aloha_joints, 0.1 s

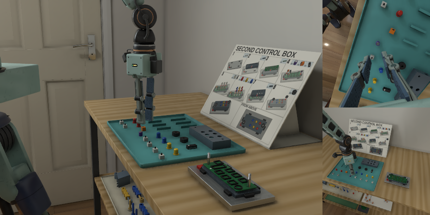R joints -44 36 -10 115 12 30 40, 388 253 78, 0 0 -100, 26 97 0, 30. Torso joints 398. Base. Camera 708 -655 338, -28 93 -24, 96 29 0
[-0.769, 0.627, -0.183, 2.011, 0.207, 0.518, 0.705, 0.22, 0.398, 0.000, 0.000, 0.000]

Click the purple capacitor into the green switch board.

[-0.784, 0.645, -0.141, 2.026, 0.196, 0.487, 0.666, 0.22, 0.398, 0.000, 0.000, 0.000]
